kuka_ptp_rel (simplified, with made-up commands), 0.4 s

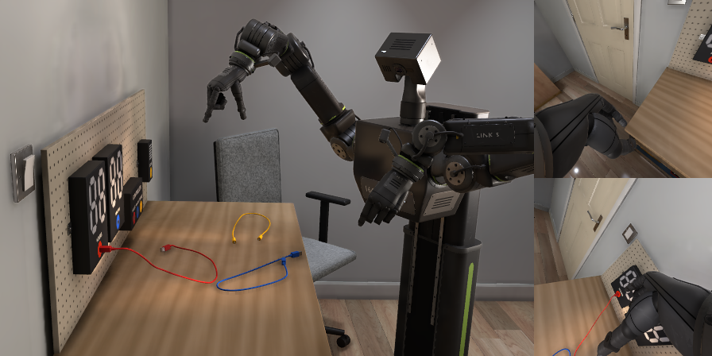R joints 147 20 -124 79 116 -69 48, 562 -95 450, 0 0 -100, 100 0 0, 60, tips 13 -11 103, 13 88 104, 5 36 65, -9 33 59, -18 32 53. L joints -2 113 17 133 98 -54 91, 419 234 281, 1 -55 -84, -87 -41 26, 13, tips 12 -21 104, 13 -57 105, 6 -36 62, -8 -34 55, -18 -32 50. Torso joints 678. Base. Camera 1252 1103 654, -54 -80 -24, -83 56 3

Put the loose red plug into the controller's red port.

R: PTP_REL {A1 -1.59, A2 0.76, A3 0.23, A4 0.46, A5 -0.11, A6 1.24, A7 0.72}
R: GRIP(60.1)
R: SET_middle({middle_x 0.1, middle_y 0.3, middle_z -1.0})
R: SET_ring({ring_x -0.1, ring_y 0.0, ring_z -1.1})
R: SET_little({little_x 0.0, little_y 0.3, little_z -1.4})
L: PTP_REL {A1 -0.10, A2 0.08, A3 0.06, A4 -0.05, A5 0.03, A6 0.06, A7 0.00}
L: GRIP(12.7)
